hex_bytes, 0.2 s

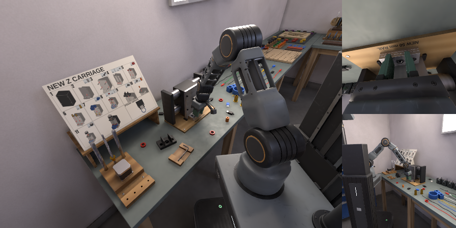R 112 589 772, -15 98 15, -71 0 -70, 28. Base. Camera 637, -5 61 79, 100 8 0

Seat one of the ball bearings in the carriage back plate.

8008008008008008009D0800800800
